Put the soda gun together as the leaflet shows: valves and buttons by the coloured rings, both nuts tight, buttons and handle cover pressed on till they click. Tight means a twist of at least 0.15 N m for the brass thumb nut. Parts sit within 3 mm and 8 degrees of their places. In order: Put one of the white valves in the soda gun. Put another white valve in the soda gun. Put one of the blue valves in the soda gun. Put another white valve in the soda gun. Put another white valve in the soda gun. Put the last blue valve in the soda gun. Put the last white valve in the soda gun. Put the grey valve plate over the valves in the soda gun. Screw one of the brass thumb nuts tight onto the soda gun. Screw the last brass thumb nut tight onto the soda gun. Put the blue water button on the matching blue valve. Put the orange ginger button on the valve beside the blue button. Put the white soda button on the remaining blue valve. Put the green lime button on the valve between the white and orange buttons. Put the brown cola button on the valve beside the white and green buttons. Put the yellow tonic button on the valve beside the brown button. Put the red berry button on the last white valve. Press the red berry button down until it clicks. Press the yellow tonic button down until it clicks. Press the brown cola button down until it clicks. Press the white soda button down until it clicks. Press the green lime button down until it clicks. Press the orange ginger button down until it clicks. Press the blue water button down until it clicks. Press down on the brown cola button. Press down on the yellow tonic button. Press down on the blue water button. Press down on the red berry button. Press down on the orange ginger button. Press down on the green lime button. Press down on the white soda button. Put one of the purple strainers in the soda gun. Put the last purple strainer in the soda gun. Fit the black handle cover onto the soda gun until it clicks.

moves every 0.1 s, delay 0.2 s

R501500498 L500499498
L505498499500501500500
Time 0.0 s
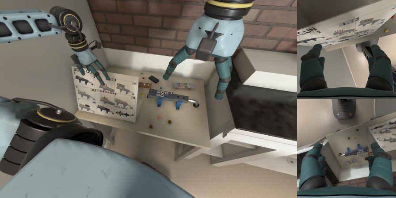C553 R529547300500600500414500551112t519434631i519566631m481566631r481434631e582506247 L436585351500600500586500449112t519566631i519434631m481434631r481566631e394522287

L513497499500503500500
L524495500500506500500
L533493500500510500500
L543490501500515500500
L552488502500521500500e513515538
R500499498 L559487503500525500500e523502540
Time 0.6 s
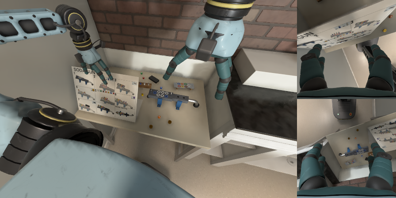C553 R529547300500600500414500551112t519434631i519566631m481566631r481434631e582506247 L441584351500600500583500445112t519566631i519434631m481434631r481566631e395523291

L564486504500529499500e534482536
L567486504500531499500
L568486504500531499500
L564488503500527498500
L558490502500522498500
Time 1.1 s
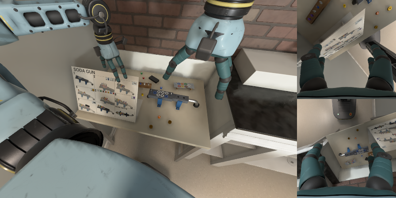C553 R529546300500600500414501551112t519434631i519566631m481566631r481434631e582506247 L460580352499600500565501424112t519566631i519434631m481434631r481566631e404521304

L547491501500516498500
L537493500500512499500
L525495500
L515497499
hold
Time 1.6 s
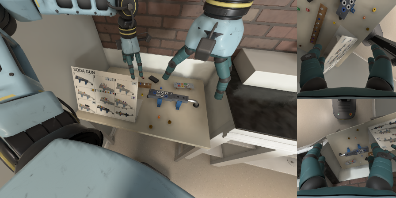C553 R528547300500600500414500551112t519434631i519566631m481566631r481434631e582506247 L483575354499600499536500407112t519566631i519434631m481434631r481566631e420512312

hold
hold
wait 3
L501498497
hold
hold
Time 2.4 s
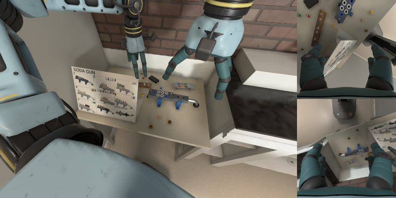C553 R528547300500600500414500551112t519434631i519566631m481566631r481434631e582506247 L487575354500600500533500406112t519566631i519434631m481434631r481566631e424510313

hold
L500499498
B503503500
B511509500
B523518500
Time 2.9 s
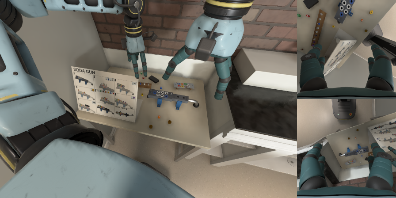C553 R528547300500600500414500551112t519434631i519566631m481566631r481434631e582506247 L487574354500600500533500406112t519566631i519434631m481434631r481566631e424510313

B534527500
B542534500
B547539500
B549540500
B549539500
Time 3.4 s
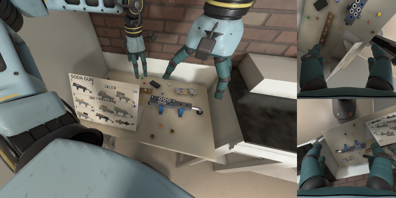C553 R528547300500600500414500551112t519434631i519566631m481566631r481434631e582506245 L487574354499600500533500406112t519566631i519434631m481434631r481566631e424510311

B545536500
B538531500
B528523500
B517514500
B507506500
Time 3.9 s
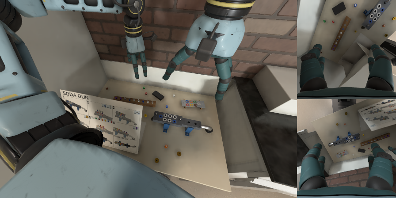C553 R528547299500600499414501551112t519434631i519566631m481566631r481434631e583506243 L487575353500600499533500406112t519566631i519434631m481434631r481566631e424510309

hold
hold
hold
hold
hold
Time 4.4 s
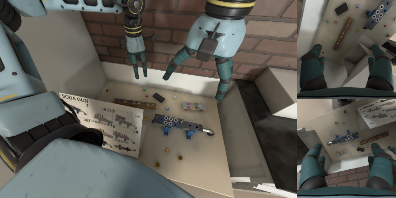C553 R528546299500600500414500551112t519434631i519566631m481566631r481434631e582506247 L487574353500600500533500406112t519566631i519434631m481434631r481566631e423510313

hold
hold
hold
hold
hold
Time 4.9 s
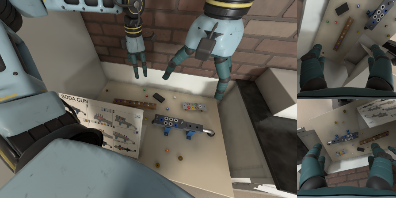C553 R528547300500600499414501551112t519434631i519566631m481566631r481434631e582506246 L487575354500600499533500406112t519566631i519434631m481434631r481566631e424510312

hold
hold
R495500489
R490499480
R487499473
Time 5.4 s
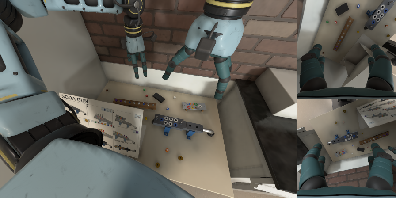C553 R528547300500600500414500551112t519434631i519566631m481566631r481434631e582506247 L487574354500600500533500406112t519566631i519434631m481434631r481566631e424510312

R486499472
R490499479
hold
hold
hold
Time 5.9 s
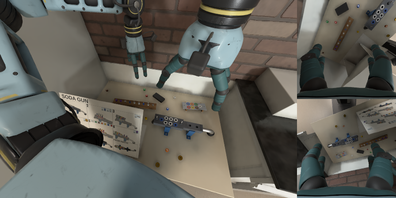C553 R524546292500600500414500551112t519434631i519566631m481566631r481434631e583504245 L487574354500600500533500406112t519566631i519434631m481434631r481566631e424510313

hold
hold
hold
R500500498
R500500497
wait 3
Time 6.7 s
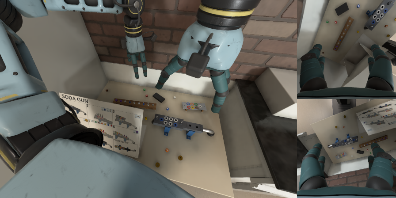C553 R523546291500600500414500551112t519434631i519566631m481566631r481434631e583504245 L487574354500600500533500406112t519566631i519434631m481434631r481566631e424510313

hold
L498498499500498500500
L492496502500494499500
L483494505500487497500
L472491509500479495500
L463490511500471493500e469511486
L455491511498464490500e463516482
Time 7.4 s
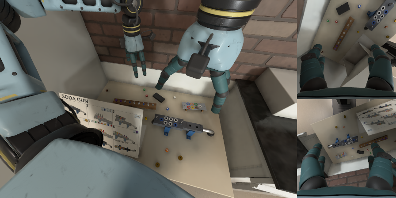C553 R523546291500600500414500551112t519434631i519566631m481566631r481434631e583504245 L485574355500600499538499408112t519566631i519434631m481434631r481566631e422511312

L451495509495458488500e458523480
L451501506491453485500e456533481
L457508501486451483500
L468517497481451481500e461554487
L485524492477454480500e469563494
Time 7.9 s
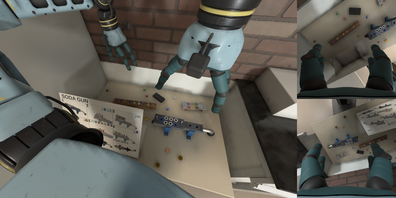C553 R523546291500600500414500551112t519434631i519566631m481566631r481434631e583504244 L471571359513599499571490431112t519566631i519434631m481434631r481566631e407518305

L505529488472459481500e480569503
L528530484468465483500e494570514
Re499501502 L547529482466471487500e508568524
Re499498498 L558531485467474494500e521562531
L565533489470475502500e532551537
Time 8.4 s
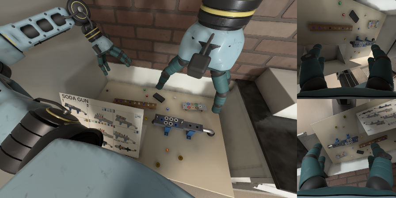C553 R524546291500600500414500551112t519434631i519566631m481566631r481434631e584504245 L463578358542590489590457492112t519566631i519434631m481434631r481566631e396541303

L569534492473477510500e540535540
L569531492478479516500e547523541
L567526491484481520500e549509539
L561520491490482523500e550497536
L553515492496483524500e547487531
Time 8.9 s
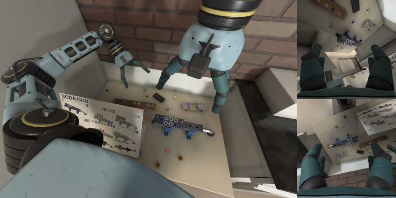C553 R524546291500600500414500551112t519434631i519566631m481566631r481434631e583504244 L485591353552580470583462541112t519566631i519434631m481434631r481566631e407561316

L544511494501484523500e542481525
L534507497504486521500e538479520
L525504499506487518500e532480515
L518502501506489514500e526482511
L512501501506492511500e519485508
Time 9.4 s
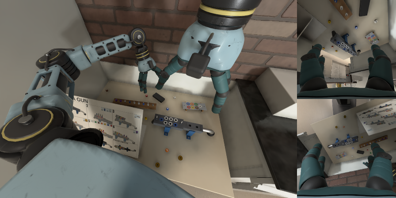C553 R523546291500600500414500551112t519434631i519566631m481566631r481434631e582504244 L507599350533590470577492563112t519566631i519434631m481434631r481566631e424557328

L507500501
hold
L502499499501499501500
hold
hold
